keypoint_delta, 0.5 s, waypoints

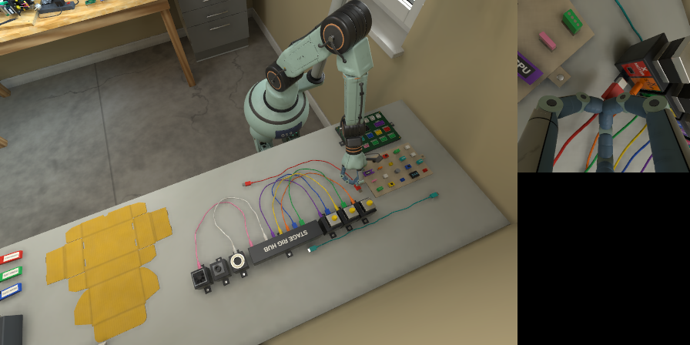R 358 966 415, 18 82 -54, -75 -24 -61, 0, tips 0 -8 133, 6 3 131, -6 7 134. Base. Camera 1019, -4 90 44, 100 4 0

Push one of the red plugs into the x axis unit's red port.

R501514481498502501491499496t500513490i486492489m517487483 B500500500
